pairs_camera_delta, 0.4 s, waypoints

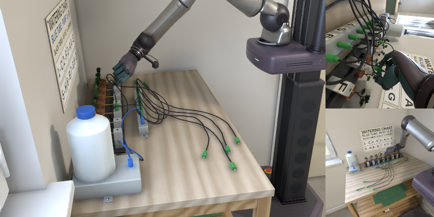R -200 -106 1389, -78 61 15, 16 43 -89, 2, tips 18 34 106, 19 57 109, 7 46 62, -10 43 56, -22 42 51. Base. Camera 1493, -5 -90 -44

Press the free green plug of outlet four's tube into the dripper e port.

position x=-3 y=+15 z=+6 rotation rx=-2.2 ry=-5.6 rz=+11.5 grip=-2 thumb thumb_x=+1 thumb_y=+7 thumb_z=-4 index index_x=+1 index_y=-9 index_z=-4 middle middle_x=+0 middle_y=+0 middle_z=+0 ring ring_x=+0 ring_y=+0 ring_z=+0 little little_x=+0 little_y=+0 little_z=+0 | base forward=+0 left=+0 turn_left=+0.0
